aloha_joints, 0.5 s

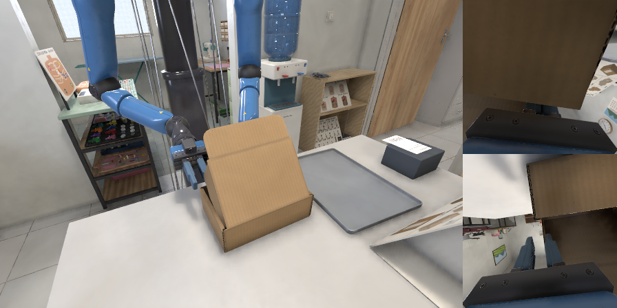R joints -38 -27 104 -79 -37 87, 429 -107 900, 96 1 -28, -2 100 -3, 24. L joints -29 -19 89 -110 -35 119, 481 128 891, 99 6 -9, -6 100 -4, 7. Torso joints 745. Base. Camera 872 -197 1234, -80 32 -51, 40 91 -5
[-0.508, -0.325, 1.553, -1.916, -0.604, 2.083, 0.07, -0.668, -0.465, 1.817, -1.381, -0.639, 1.516, 0.25, 0.745, 0.000, 0.000, 0.000]

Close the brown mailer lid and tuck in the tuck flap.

[-0.505, -0.325, 1.553, -1.905, -0.595, 2.078, 0.04, -0.463, -0.486, 2.114, -0.466, -0.810, 0.382, 0.25, 0.745, 0.000, 0.000, 0.000]
